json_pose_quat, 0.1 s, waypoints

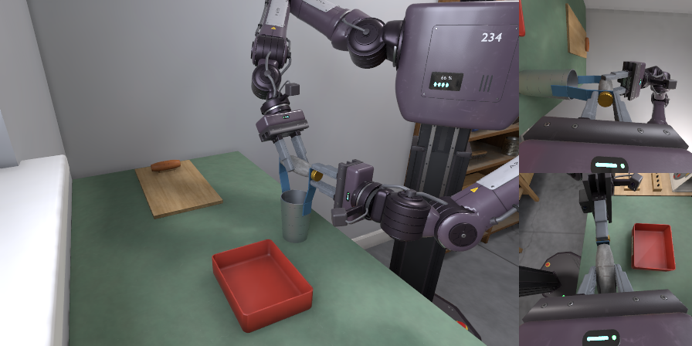R 357 -311 973, 30 51 -80, 86 -50 1, 32. L 392 -251 971, -51 -86 -2, -4 1 100, 26. Base. Camera 1036 -80 1268, -82 -40 -41, -43 90 -1
{"right": {"position": [0.357, -0.311, 0.973], "rotation": [0.153, -0.823, -0.475, -0.273], "gripper": 0.032}, "left": {"position": [0.392, -0.251, 0.971], "rotation": [0.680, 0.683, -0.202, -0.171], "gripper": 0.026}, "base": [0.000, 0.000, 0.000]}

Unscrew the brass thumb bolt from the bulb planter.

{"right": {"position": [0.356, -0.312, 0.973], "rotation": [0.153, -0.823, -0.475, -0.272], "gripper": 0.000}, "left": {"position": [0.392, -0.250, 0.972], "rotation": [0.603, 0.711, 0.005, -0.362], "gripper": 0.001}}
